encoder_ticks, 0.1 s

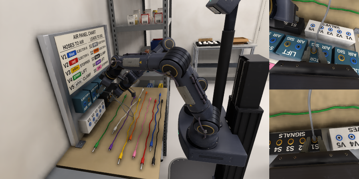R joints -21 41 8 91 -79 37 79, 626 -29 936, 70 0 -71, -1 100 0, 23. L joints -10 26 15 81 -42 45 42, 624 101 1067, 64 -13 -76, -1 98 -18, 23. Torso joints 430. Base. Camera 213 873 1441, 24 -88 -42, -97 -23 -7
1813,2512,2138,3084,1149,2467,2948,23,1935,2349,2221,2965,1574,2558,2521,23,430,0,0,2048

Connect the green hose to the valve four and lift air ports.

1789,2474,2142,3107,1175,2515,2964,23,1913,2309,2209,2982,1565,2591,2556,23,430,0,0,2048
